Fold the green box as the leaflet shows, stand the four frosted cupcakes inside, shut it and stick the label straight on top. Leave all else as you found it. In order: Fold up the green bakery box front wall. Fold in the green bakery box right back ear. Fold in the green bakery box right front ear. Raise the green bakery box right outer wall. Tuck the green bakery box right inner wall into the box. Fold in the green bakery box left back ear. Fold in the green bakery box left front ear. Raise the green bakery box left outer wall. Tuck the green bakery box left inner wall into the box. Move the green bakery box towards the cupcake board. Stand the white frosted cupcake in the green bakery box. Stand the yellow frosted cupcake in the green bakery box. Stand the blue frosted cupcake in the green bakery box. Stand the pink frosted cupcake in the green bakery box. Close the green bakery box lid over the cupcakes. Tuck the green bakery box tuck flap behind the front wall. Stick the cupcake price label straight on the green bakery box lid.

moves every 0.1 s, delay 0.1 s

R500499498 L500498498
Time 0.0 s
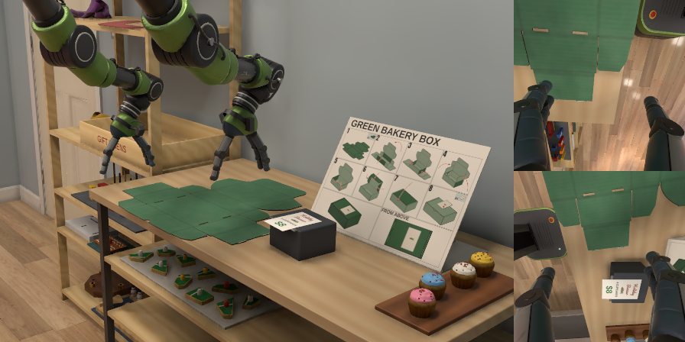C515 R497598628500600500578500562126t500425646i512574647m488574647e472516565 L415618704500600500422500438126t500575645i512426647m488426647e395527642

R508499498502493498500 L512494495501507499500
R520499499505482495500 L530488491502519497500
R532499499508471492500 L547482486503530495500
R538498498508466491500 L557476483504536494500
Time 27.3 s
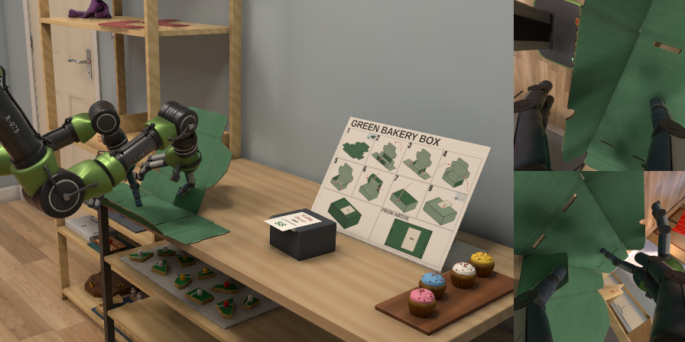C515 R446618664447572545415450481099t500442646i512558647m488558647e401596578 L414634667491596474560526576126t500582642i512426646m488426647e330601644

R499500501 Lt500486506
Rt500499500 Lt500485506
Lt500484506
Lt500483507
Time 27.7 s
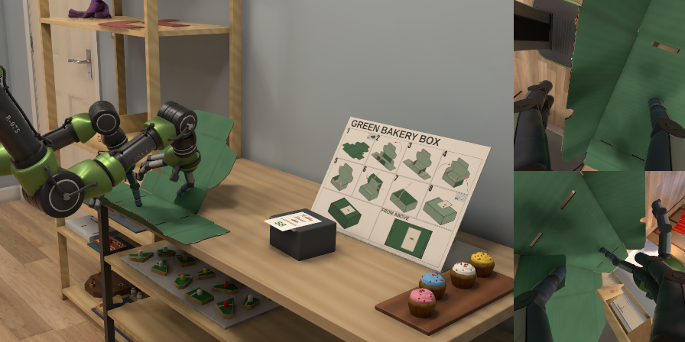C515 R445618664447572545415450481099t500442646i512558647m488558647e400596579 L414634667491596475560525576126t500581643i512426646m488426647e329601644

Lt500482507
Rt500499499 Lt500481507
R501500499 Lt500480507
R508499496500503500500t500499499 L496511495
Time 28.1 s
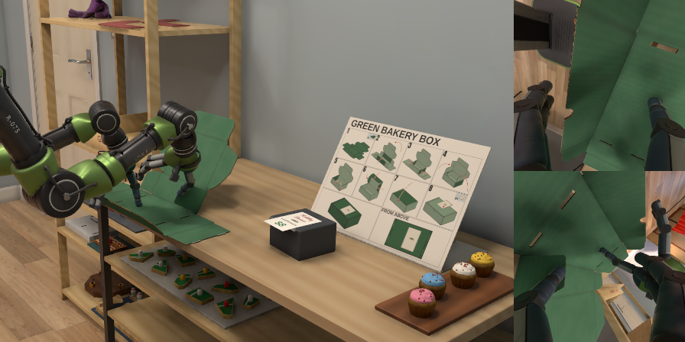C515 R445618664447572546415450481099t500442645i512558647m488558647e400596579 L414634668491596475560525576126t500580643i512426646m488426647e329601644

R516498491500506500500t500499500 L496510496t500479507
R524497485500506500500 L497507497t500479507
R529499481 L498505498t500478507
R534502481 L498502499
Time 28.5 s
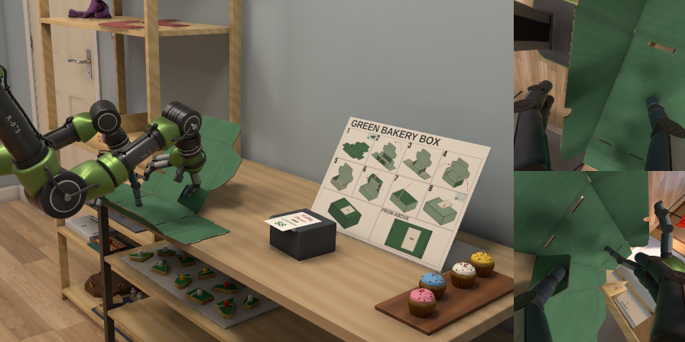C515 R451618661450572548415450485100t500441645i512558647m488558647e401596578 L414633668491596474560526576126t500576645i512426646m488426647e330600644

R536506484500501500500 L499500501t500481506
R524506482498502500500 L500498502t500486505
R506505476497504499500 L501495504t500491503
R491503471496505499500 L504495509t500496501
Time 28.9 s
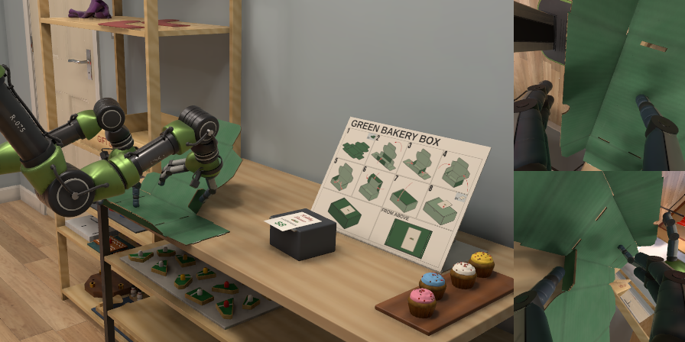C515 R461619655450572548415450487100t500440645i512558647m488558647e406594577 L415632669488595472560530575120t500563650i512426646m488426647e332600646

R484502469495505498500 L507496514t500501500
R482501468495505499500 L509499514t500510497
R483502468495505499500 L507503512t500514496
R483502468495505499500 L503508504t500512496
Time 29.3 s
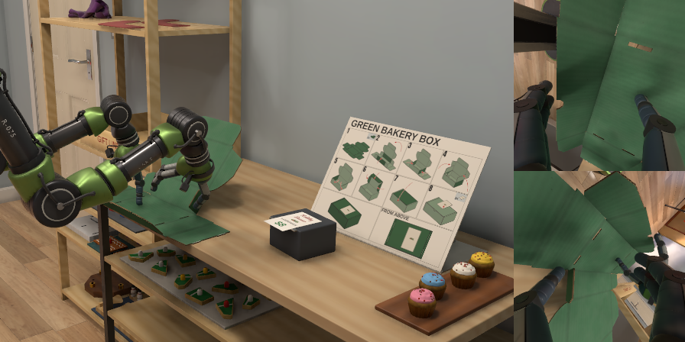C515 R457620646454575548413451494100t500440645i512558647m488558647e401598571 L417631672487594469559532574120t500563650i512426646m488426647e336598648

R483502468495505499500 L498509498t500508497
R483502469495505499500 L495511493t500506497
R483502469495505499500 L493510491t500506497m500503501
R483502470494505499500 L491510488t500505497
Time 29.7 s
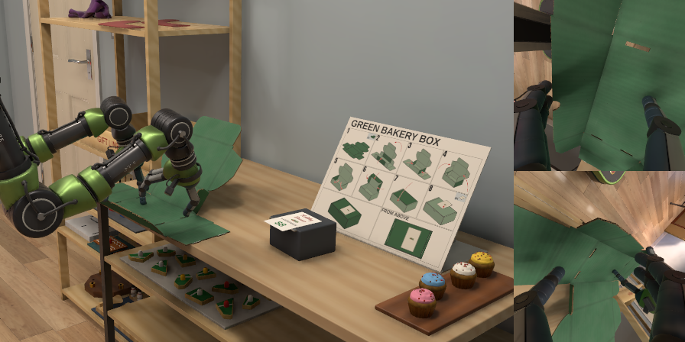C515 R451621634458578546412452503100t500440645i512558647m488558647e393602566 L418632673488595471559531574126t500574646i512426646m488424646e336597648

R484502470495505499500 L489508486
R488502478496504500500 L489508485m500500499
R493501487 L488507485t500496502m500500499
L490508487t500491505m500499500
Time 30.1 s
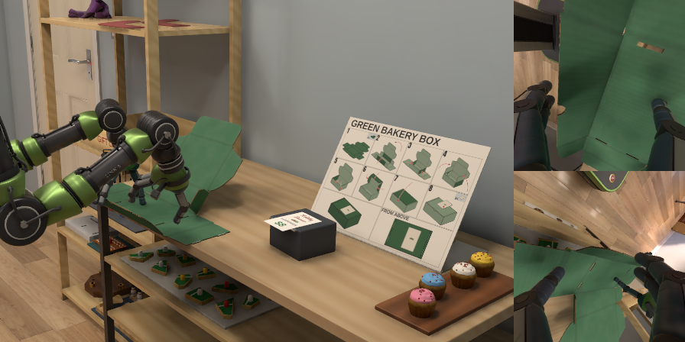C515 R446622626462581544412453510100t500440645i512558647m488558647e387604560 L415633670489595472559529575126t500585640i512426646m488427647e333599646

L492509489t500487506m500499500
L494511492t500485507
L494513494t500482508
Lt500480509
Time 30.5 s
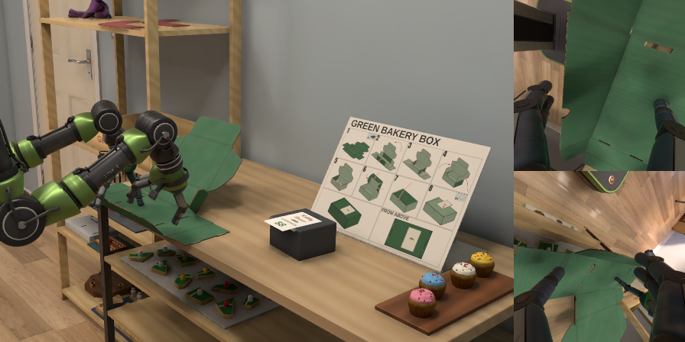C515 R446622625462581544412453511100t500440645i512558647m488558647e386604560 L414634667490596473560528575126t500586639i512426646m488426646e331600645

Lt500477510
L495511495t500475511
L495511495494501505500t500473512
R499499500 Lt500471512
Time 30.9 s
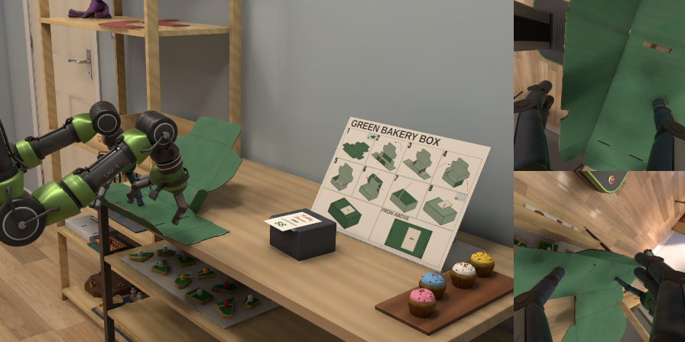C515 R446622625461581544412453510100t500440645i512558647m488558647e386604560 L414634668491596474560526576126t500585640i512426646m488426647e330601644

Lt500470511
R506502509501500498500 L495510495t500470510
R520507528503499496500 L497508498t500471509
R533512547504499494500 L499505501t500472509
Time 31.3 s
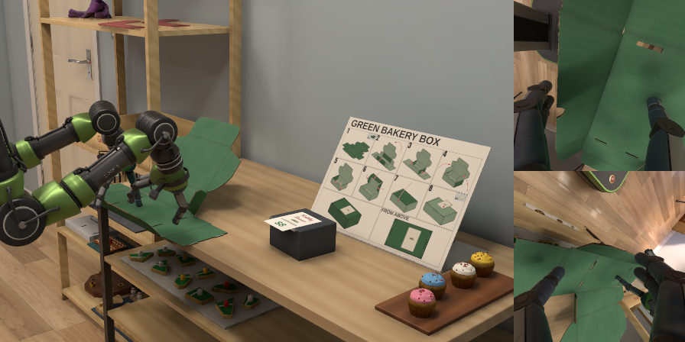C515 R447622626462581544412454510100t500440645i512558647m488558647e386604560 L414634668491596475560525576126t500577645i512426646m488426647e330601644

R541514558505498492500 L501503503
R544515562506498491500 L501501505494501505500
R544515563506499491500 L500498506494503505500t500484504
R536516555506499492500 L499497506495505504500t500489502
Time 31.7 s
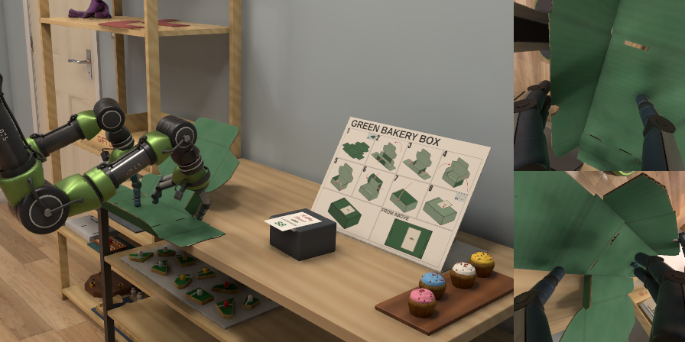C515 R459626642467582547409459506100t500440645i512558647m488558647e395601568 L416633670490596473560527575122t500565650i512426646m488425646e332600646

R520519537 L500498507t500496500
R505519519 L501499506t500503499m500502501
R496513504 L500502503t500509498
R492506497501501499500 L498503500t500512497
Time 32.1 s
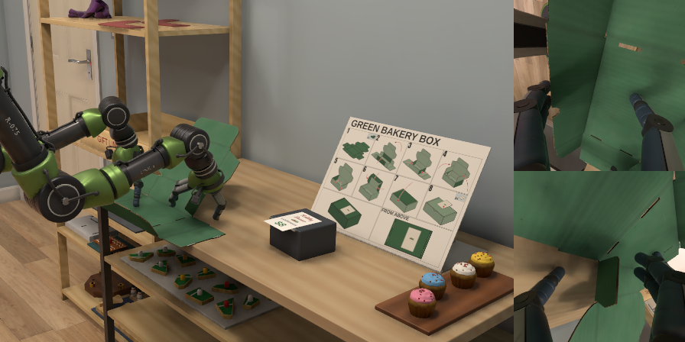C515 R468632656471581550407465503100t500440645i512558647m488558647e401597575 L416632672486594471563532571113t500555651i512426646m488425646e335598647

R490503492500502499500 L495504497500501500500t500514496
R489503490500503500500 L493504496500502500500t500516495m500502501
R489502489500504501500 L492504496499503501500t500517494m500501500
R490502490t500501501 L492503496499503501500t500516493m500500499
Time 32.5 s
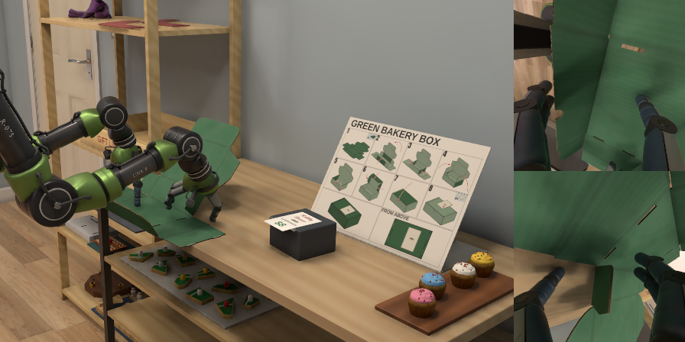C515 R465633654474581552406467505101t500440645i512558647m488558647e398599573 L415632671486595471564531570123t500566649i512426646m488427647e334598647

R491502491499503501500 L493503496499503501500t500513494m500499499
R493502493 L494504496t500510495m500499500
R496500496499502501500 L495506496t500507497m500499500
R502495496 L494508496499501501500
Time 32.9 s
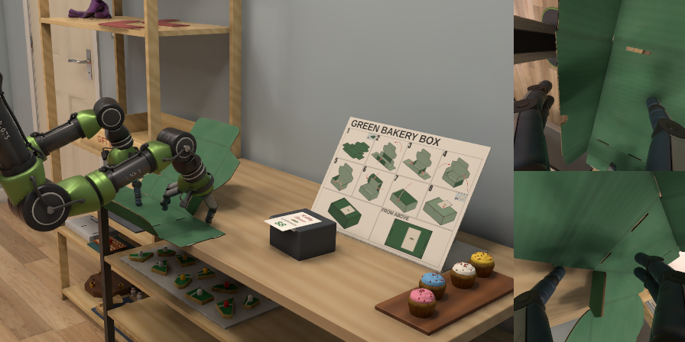C515 R463633652476582552406467508100t500441646i512558647m488558647e395600570 L413632670485595471566531568126t500579644i512426646m488426646e332599646

R509486490 L494510495t500503499
R506479481499500502500 L494512495t500501500
R490479469498500505500 L495513495t500498501
R473483461496500507500t500500499 L495513495t500496502
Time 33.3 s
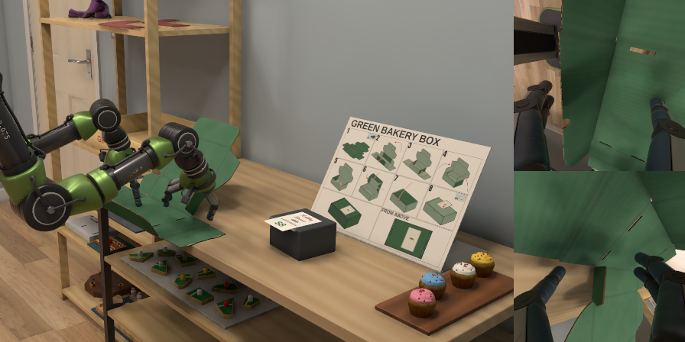C515 R464629648475582552406466509100t500441646i512558647m488558647e396600570 L412633669486595473567529569126t500583642i512426646m488426647e330600645

R462486456495500509500 Lt500494503
R458486455494500509500 Lt500492504
R457486455494500509500 Lt500490505
R463488461495500508500 Lt500488505
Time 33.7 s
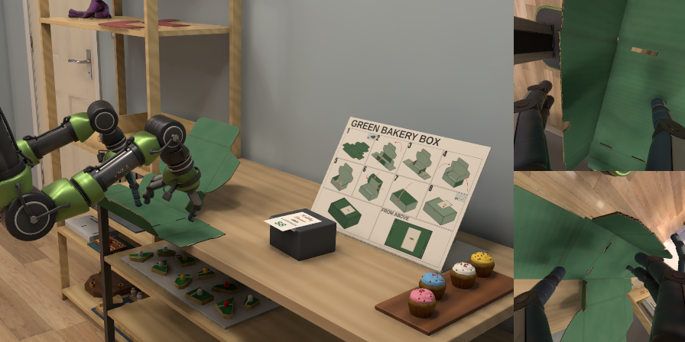C515 R453624634468582548410458511100t500441645i512558647m488558647e390603564 L412634669488596475567527569126t500584641i512426646m488426647e329601645

R475492474 Lt500486506
R488496488498499503500 Lt500485506
Lt500484507
Lt500483507
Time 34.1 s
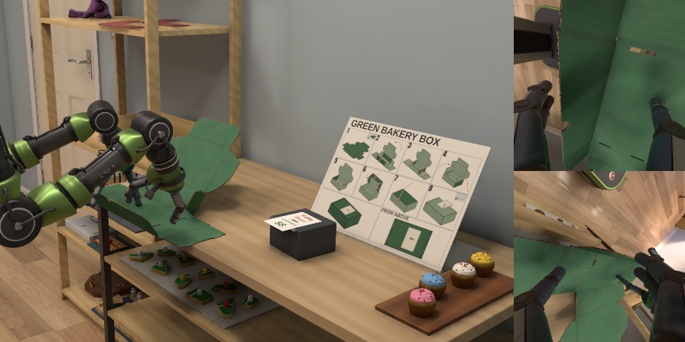C515 R445622626464581545412454513100t500441645i512558647m488558647e384604559 L412634669488596475567526569126t500582642i512426646m488426647e329601645

R499500500 Lt500482507
Lt500482508i500503500m500502500
Li500507502m500507502
Li500519505m500519505
Lt500482507i500519505m500519505
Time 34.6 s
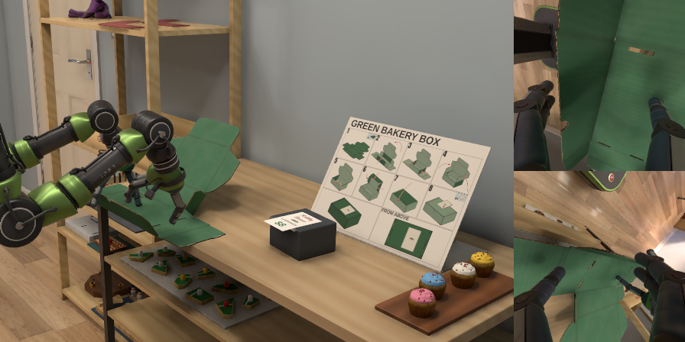C515 R445622626463581545412453513100t500441645i512558647m488558647e385604559 L412634669488596475567526569126t500581643i512429647m488428647e329601645

Li500519504m500519504
Li500519502m500519502
Li500519501m500519501
Li500519500m500519500
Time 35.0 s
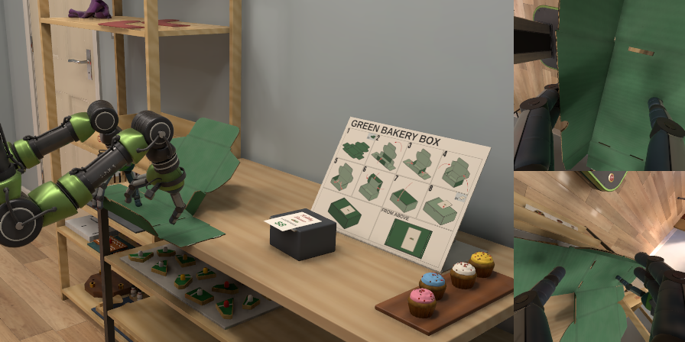C515 R445622626463581545412453512100t500441645i512558647m488558647e385604559 L412634669489596475567526569114t500580643i512450652m488449652e329601645

Li500519499m500519499
Li500519498m500519498
Li500516497m500519497
Li500512497m500518496
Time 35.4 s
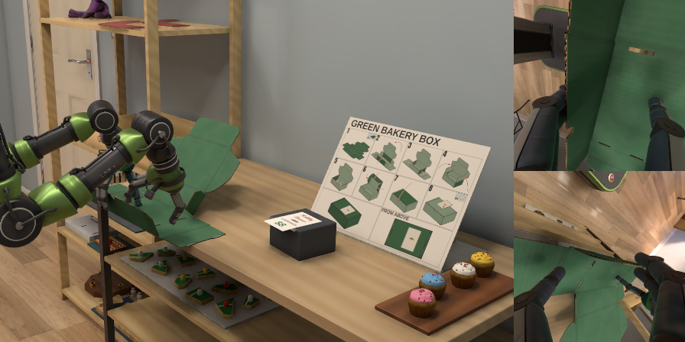C515 R444622626463581545412453512100t500441645i512558647m488558647e385604559 L412634669488596475567526569092t500581643i512473652m488470651e329601645

Li500508497m500518495
hold
hold
Li500502499m500502498
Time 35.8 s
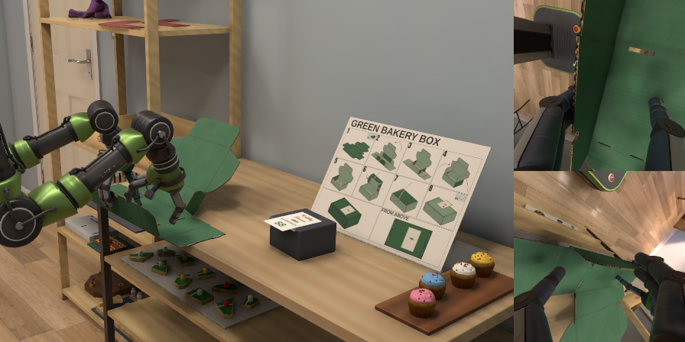C515 R444622626463581545412453512100t500441645i512558647m488558647e385604559 L412634669488596475567526569079t500581643i512485648m488485648e328601645

Lm500501497
R498500498 Lm500500497
R487502484500499500500 Li500501499m500501497
R472505470500497500500 Lm500503497
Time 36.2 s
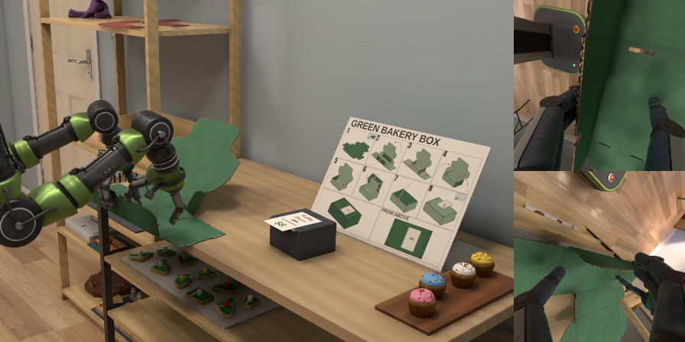C515 R444622626463581545412453512100t500441645i512558647m488558647e384604559 L412634669489596475567526569078t500581643i512486647m488485646e328601645

R458505474 Lm500506499
R451504490
R460502511
R475500525
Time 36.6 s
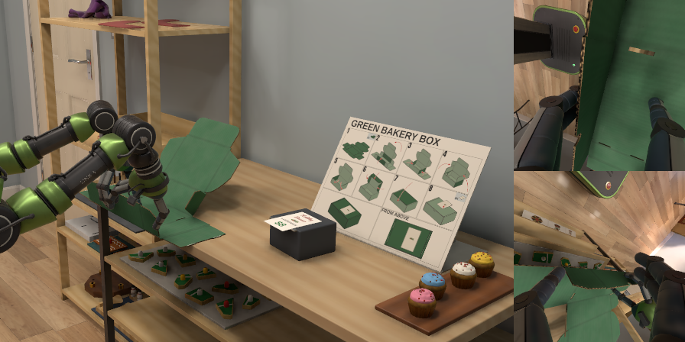C515 R433623619462581544412454510100t500441645i512558647m488558647e374606552 L412634669489596476567526569077t500581643i512487646m488486646e328601645

R496499527
R513497524
R520497519
R521496519
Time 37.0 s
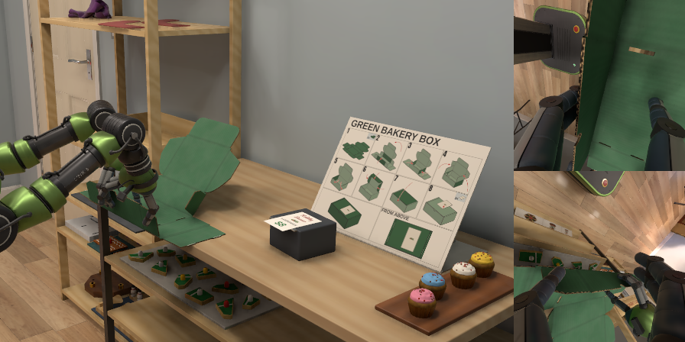C515 R428623625462582544412454510100t500441645i512558647m488558647e375606554 L412634669488596475567526569077t500581643i512487646m488486646e329601645

R518497522
R516497527
R511498531t500499501
R505498533
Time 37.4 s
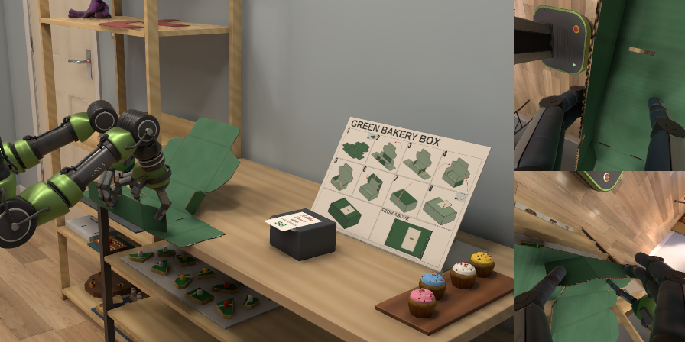C515 R436622633461581544412453510099t500442645i512558647m488558647e382605560 L412634669488596475567526569076t500580643i512487646m488488646e329601645

R497498533
R491498532t500499500
R484499529
R478500526
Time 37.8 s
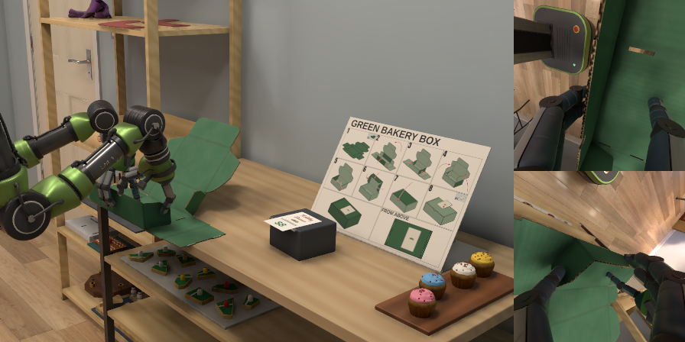C515 R436622644462581544412453510100t500440646i512558647m488558647e386603566 L412634669488596475567526569075t500580643i512487646m488488646e329601645

R473500520
R470501514
R476501508t500501500
hold
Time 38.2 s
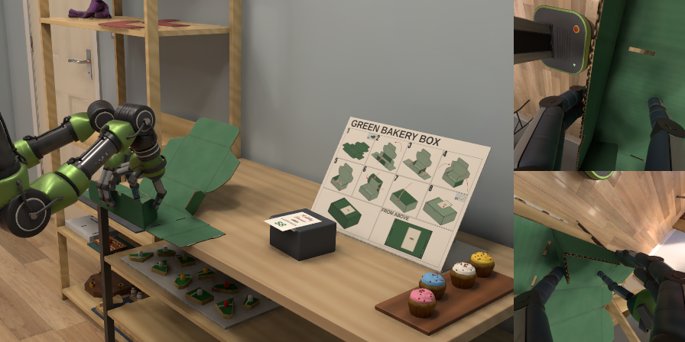C515 R428622651462582544412453510102t500439646i512558647m488558647e385603567 L412634669488596475567526569076t500580643i512487646m488488646e329601645

R494500501t500502500
hold
hold
Rt500502500
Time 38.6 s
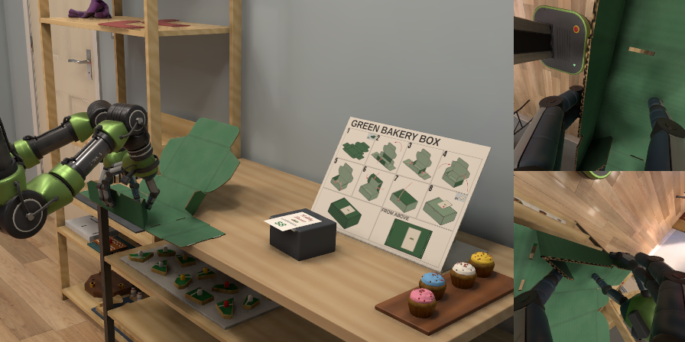C515 R425622652462581544412453510101t500440646i512558647m488558647e383603567 L412634669488596475567526569076t500580643i512487646m488487646e328601645

hold
hold
R510500499
R520500496
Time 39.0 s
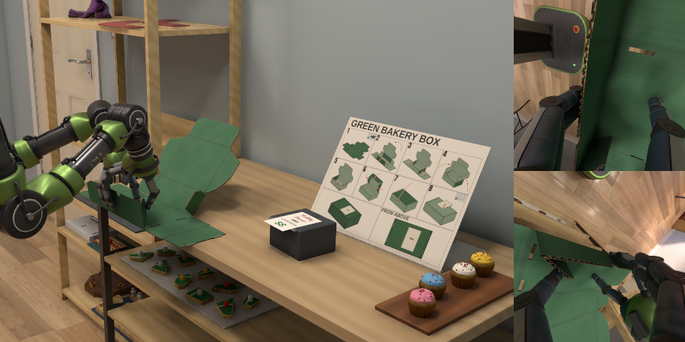C515 R425622652462581544412453510100t500441645i512558647m488558647e383603567 L412634669488596475567526569076t500580643i512487646m488487646e328601645

R528500489
R529500482
R525500473
R520501467501501499500t500499500
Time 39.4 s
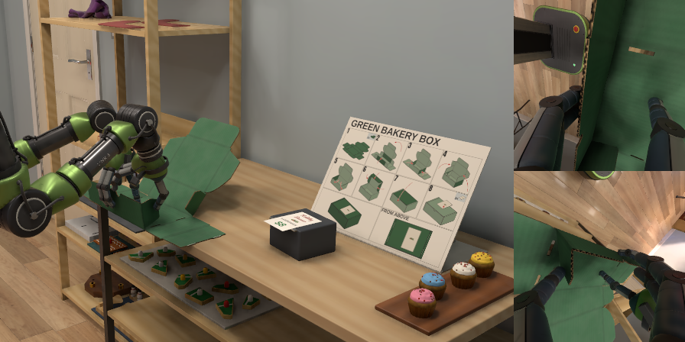C515 R432622649462581544412453510099t500441645i512558647m488558647e386603567 L412634669488596475567526569076t500580643i512487646m488487646e328601645

R515507465505507492500
R512512466511513484500
R509517467514519478500
R508518469515522476500
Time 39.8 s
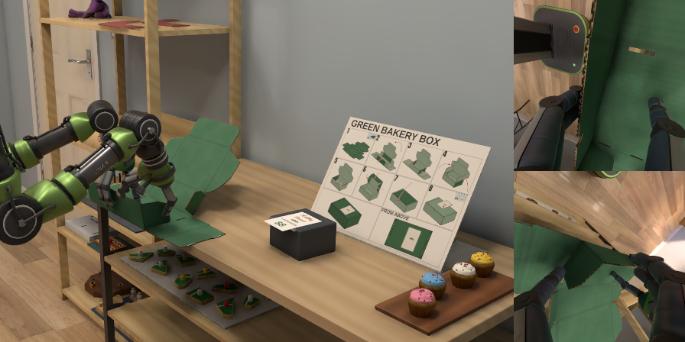C515 R439624639470581550410459513100t500441645i512558647m488558647e381605560 L412634669488596475567526569076t500580643i512487646m488487646e328601645

R508518470515525476500
R507518472515526476500
R506519472514527476500
R504519472514527476500
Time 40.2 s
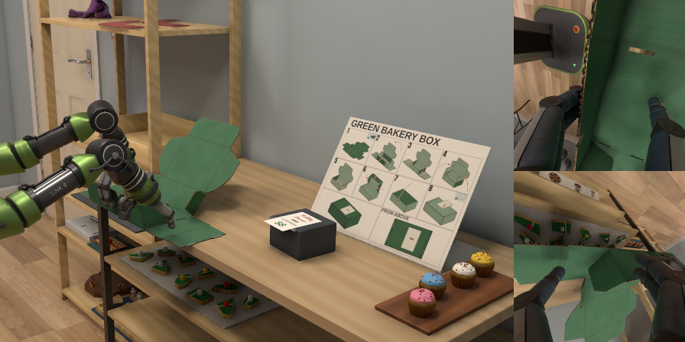C515 R442630629507575566408480533100t500441645i512558647m488558647e361605541 L412634669488596475567526569076t500580643i512487646m488487646e329601645

R503520472514527477500
R502522473514526476500
R504524474515525476500
R505525474516524475500
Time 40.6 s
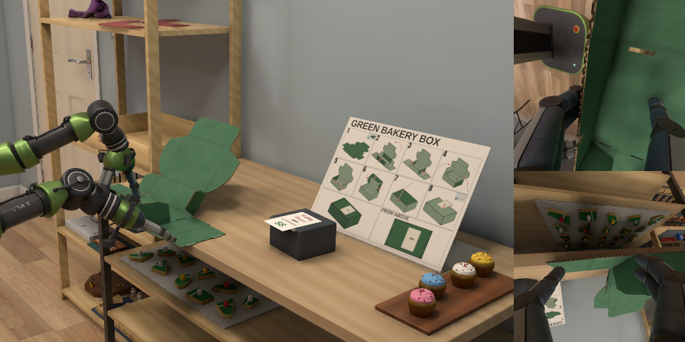C515 R445637620546559567419496559100t500441645i512558647m488558647e351601526 L412634669488596475567526569076t500580643i512487646m488487646e329601645

R508527475517524475500
R510527479517523476500
R516518493512516482500
R521508508507509490500
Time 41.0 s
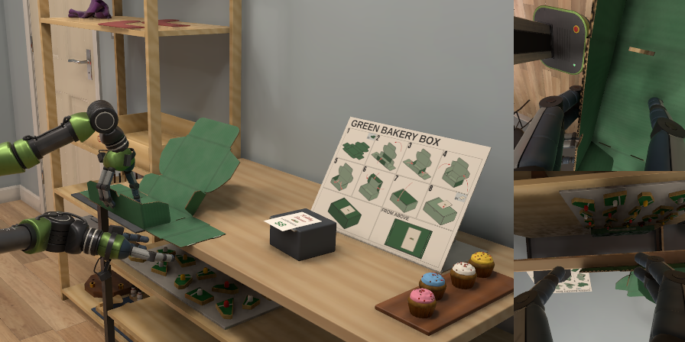C515 R448645611575532558439503579100t500441645i512558647m488558647e355600522 L412634669488596475567526569076t500580643i512487646m488487646e329601645

R524502518
R523499519501501500500
R517487515499496505500
R512475510496491510500
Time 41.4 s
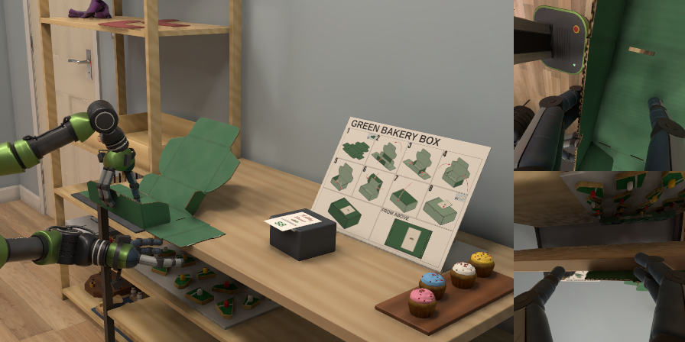C515 R455647614582521553445503583100t500441645i512558647m488558647e359603531 L412634669488596475567526569076t500580643i512487646m488487646e329601645

R508468509495485515500
R506467510494480517500
R507465512495476516500
R508462514497473513500
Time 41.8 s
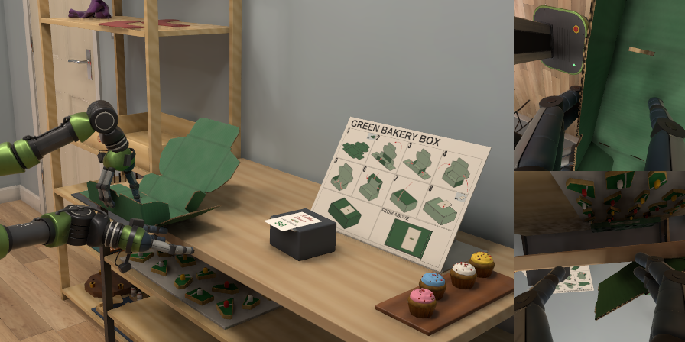C515 R458640618570535562434499575100t500441645i512558647m488558647e355602531 L412634669488596475567526569077t500581643i512487646m488486646e329601645

R505463518500472511500 Lm500502500
R501467523502472510500 Lm500503500
R494475531503471510500m500502500 Lm500504500
R490482536504471510500 Lm500506499
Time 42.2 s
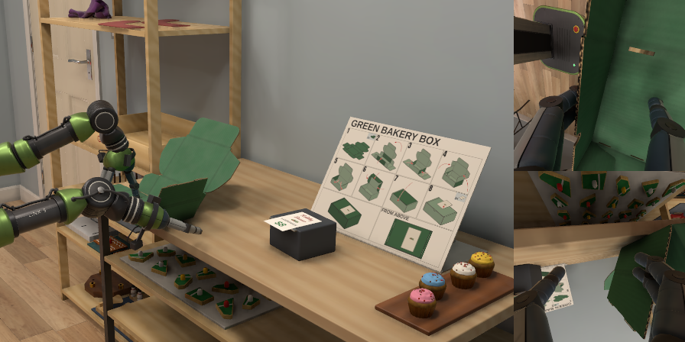C515 R460629624543545578416489552100t500441645i512558647m488556647e353603537 L412634669488596475567526569077t500580643i512487646m488485647e329601645

R501490531505470511500m500503499 Lm500508498
R516494521505470512500 Lm500509497
R529496516505469513500
R533496517505468513500m500503500
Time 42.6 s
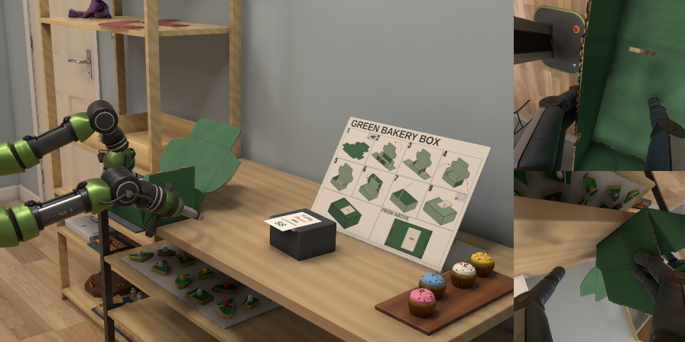C515 R459626633514545588406477526100t500441645i512558647m488557647e363605546 L412634669488596475567526569077t500581643i512487646m488486648e329601645

R533497521506467513500
R532497525506468514500m500502500
R530499531505471517500
R527500538502474521500
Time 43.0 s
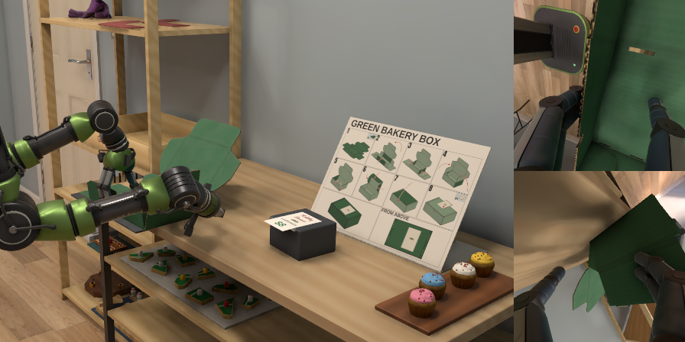C515 R470625640471537588409461486101t500441645i512558647m488560647e390603557 L412634669488596475567526569076t500580643i512487646m488488647e329601645

R519501542499478524500m500499500
R510500543497481526500m500499500
R495498542495484526500
R481496540493487524500m500499500
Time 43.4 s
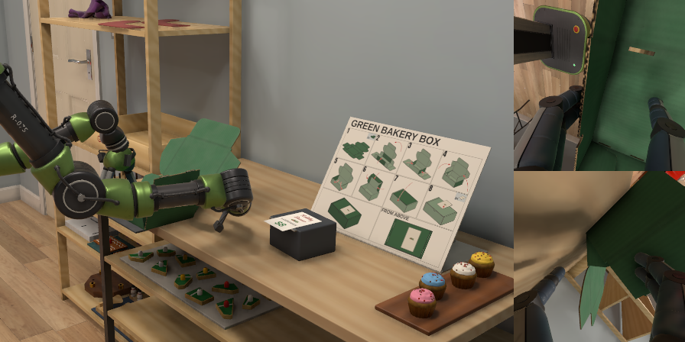C515 R477625652440523576429440462101t500441645i512558647m488560646e419590570 L412634669488596475567526569076t500580643i512487646m488488647e328601644

R477496532493491517500m500499500
R483497520495495510500m500498500
R491499508
R497500502499500501500
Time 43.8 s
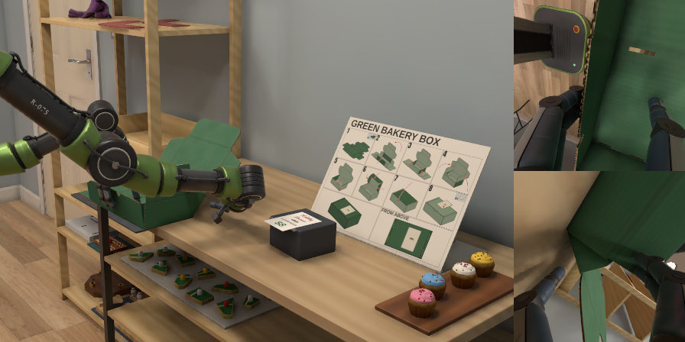C515 R471624663427512567449424459101t500441645i512558647m488559646e430578581 L412634669488596475567526569076t500580643i512487646m488488647e328601644

hold
R499500500m500499501
hold
hold
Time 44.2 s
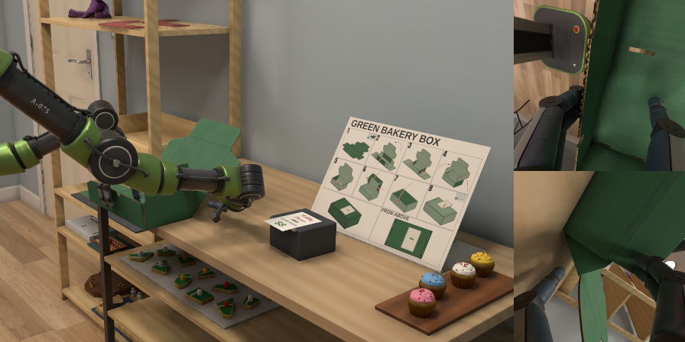C515 R471624664426512567450423459100t500441645i512558647m488558646e430578581 L412634669488596475567526569076t500580643i512487646m488488647e328601644

R499500501t500501500i500499500
R497501503t500509500i500491500m500491500
R494501504500501500500t500512500i500488500m500489500
R490499502t500512500i500488500m500489500
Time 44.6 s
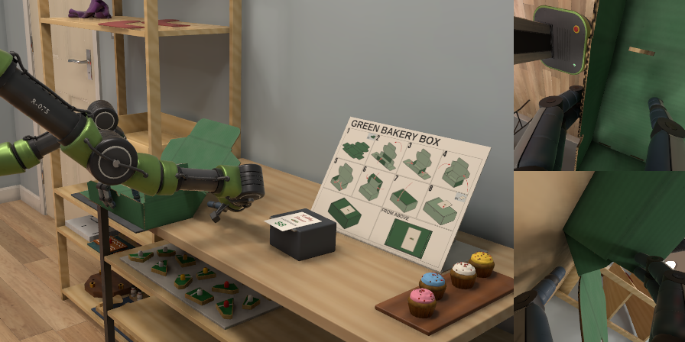C515 R470624664427512567450423459098t500442645i512556647m488558647e430578581 L412634669488596475567526569076t500580643i512487646m488488647e328601644

R487496499t500512500i500488500m500488500
R486495497500500499500t500512500i500488500m500488500
R485496496501500498500t500499500i500487500m500488500
R485497495t500497500i500488500m500488500
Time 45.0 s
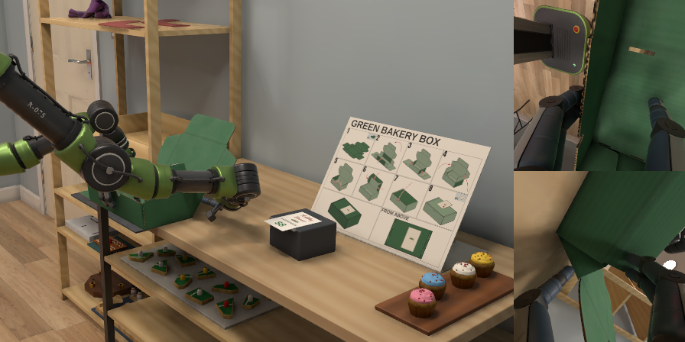C515 R468623664427512567450423460070t500456645i512544646m488543647e426582579 L412634669488596475567526569076t500580643i512487646m488488647e328601644

R485497495501499498500t500505499i500497500m500498499
R487498495t500511499i500499500m500500499
R488498495t500514499i500499500m500500499
R491497498501500499500t500512499i500496500m500497500
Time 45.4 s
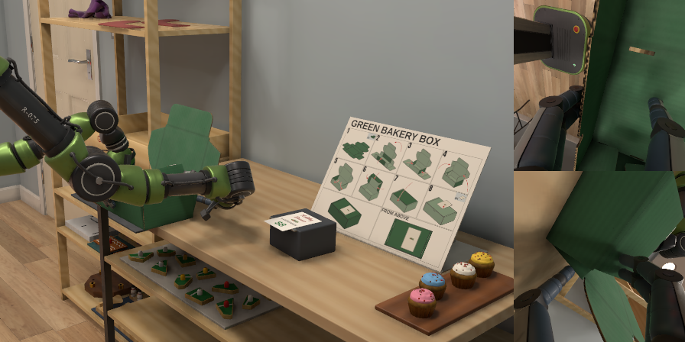C515 R464622662427513567449425459062t500457645i512536646m488535646e421586577 L412634669488596475567526569076t500580643i512487646m488488647e328601644

R494497501501500498500t500512499i500495500m500494500 Lm500498499
R495497504501500498500t500512499i500494501m500494500
R495497507502500497500t500513498i500493500m500493499 Lm500498498
R494497509503500496500t500513498i500491500m500493499 Lm500501498
